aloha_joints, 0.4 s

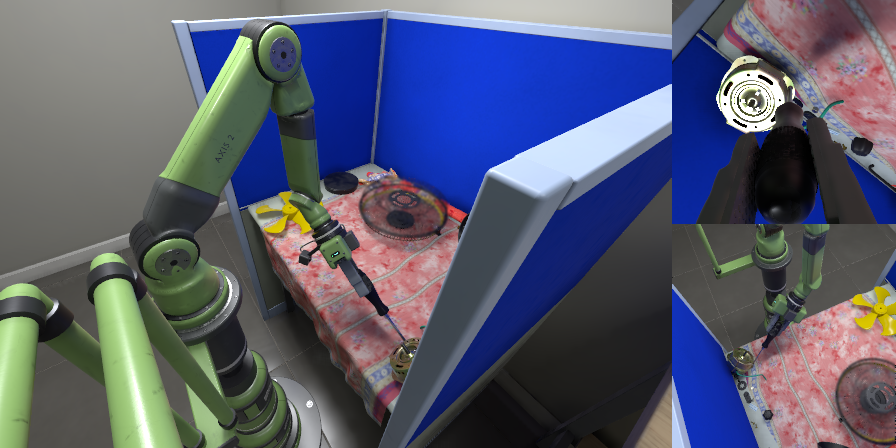R joints -6 39 139 -110 53 115, 304 -136 137, 17 -69 -70, 52 67 -53, 31. Camera 47 -410 646, 42 63 -65, 83 -56 0
[-0.100, 0.672, 2.430, -1.920, 0.920, 2.005, 0.30]

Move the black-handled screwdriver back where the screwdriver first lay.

[-0.176, 0.593, 2.445, -1.773, 0.923, 1.908, 0.00]
